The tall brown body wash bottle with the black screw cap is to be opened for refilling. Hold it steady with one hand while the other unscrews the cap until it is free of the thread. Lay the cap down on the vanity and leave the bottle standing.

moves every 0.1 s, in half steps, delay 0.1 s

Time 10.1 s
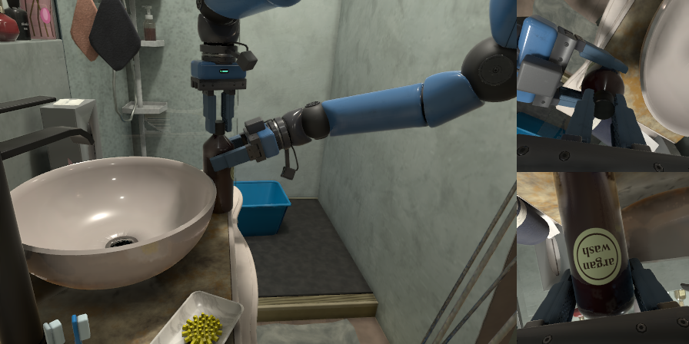C521 R479559423408534483519500402065e591505389 L483544424500600500417500444024e518467353

L501496498498398499500
L501496498500398500500
L501494498500398500500
L501494498500398500500
L500494500500398500500
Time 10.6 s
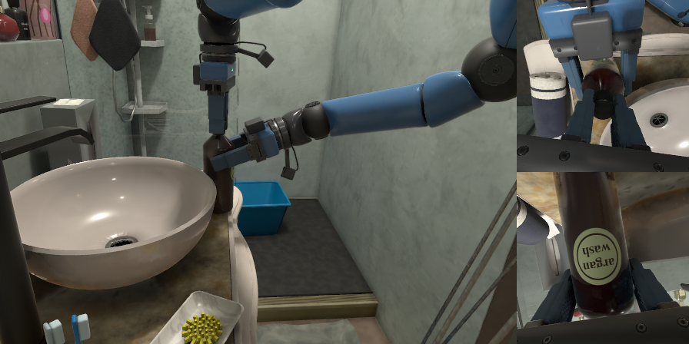C521 R479559423408534483519500402065e591505389 L483544423500600500498500400024e518468353

L502494501498398499500
L502494501500398500500
L500494500500398500500
L501496498500400500500
L501500498500402500500
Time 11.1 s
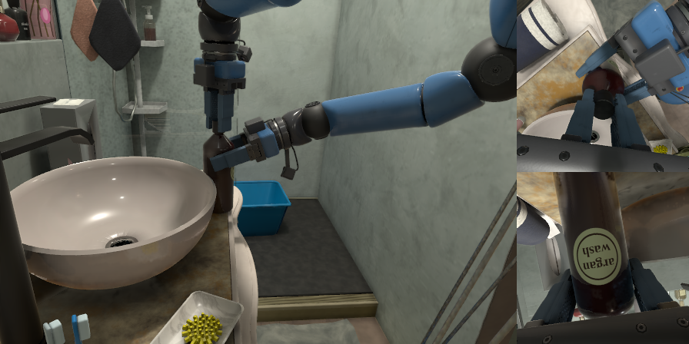C521 R479559423408534483518500402065e591505389 L483543423500600500581500442024e518467354

L500502500500412500500
L500500500500426500500
L500496500500444500500
L500494500500462500500
L500490500500476500500
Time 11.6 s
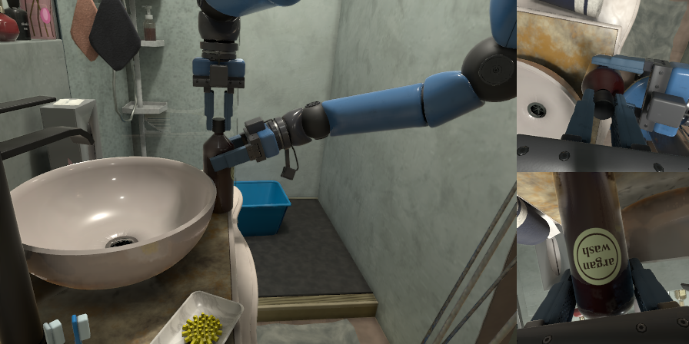C521 R479559423408535483518500402065e591505389 L483543423500600500599500513024e518467354

L500490500
L500492500
L500492500
L500490500
L500490500
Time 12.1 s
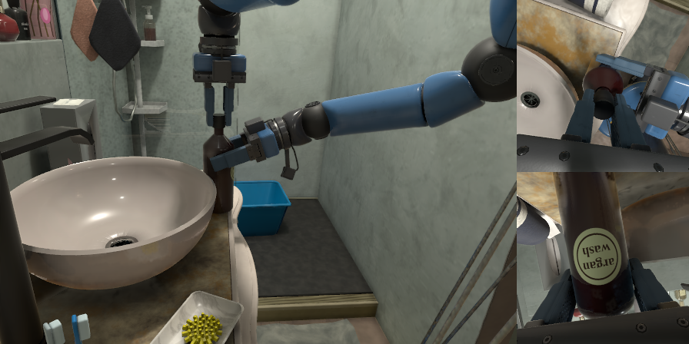C521 R479559423408534483518500402065e591505389 L483540423500600500597500523024e518468353

L500492500
hold
hold
hold
R500500500500500500518 L501494492500502500500
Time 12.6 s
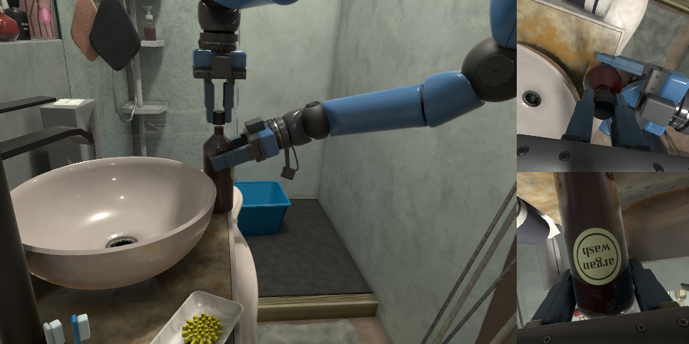C521 R479559423408534483518500402065e591505389 L483539423500600500597500523024e518468353

L503488482500504500500
L508494460500508500500
L513500438501514503500
L518510418501518503500
R500498500 L520518408500520504500
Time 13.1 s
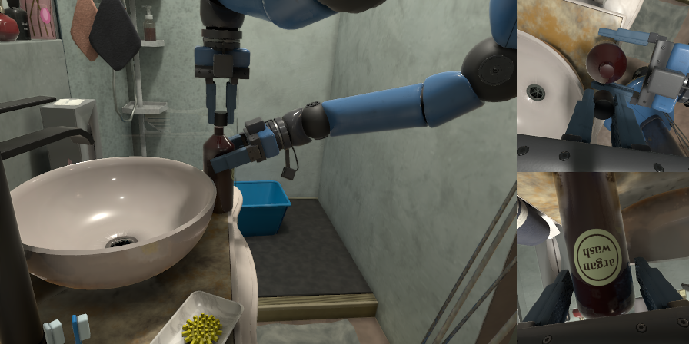C521 R479559423408535483518500402083e591505389 L485538413499600501599501515024e522479344

R506496501 L520526404501520507500
R516492503 L520532402501520509500
R531488504 L521534405501520509500
R543484507 L521536407502520512500
R555480508 L518538408502520512500
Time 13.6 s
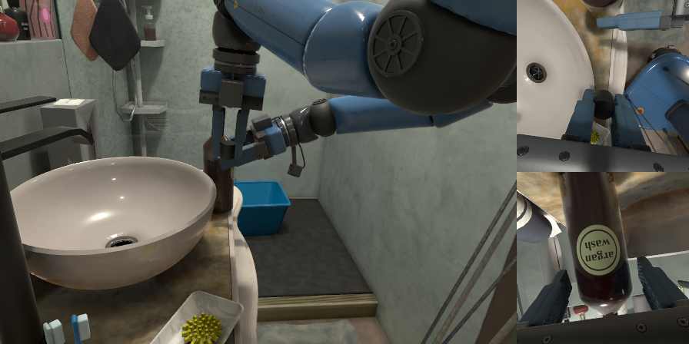C521 R484557424408535483518500402083e594505387 L490545387492600504600509496024e533498319

R564474512 L517542409500522511500
R566474513 L516546411500522511500
R562476512 L514554417500520511500
R551480509 L508568430498520510500
R536486507 L500580445499520508500
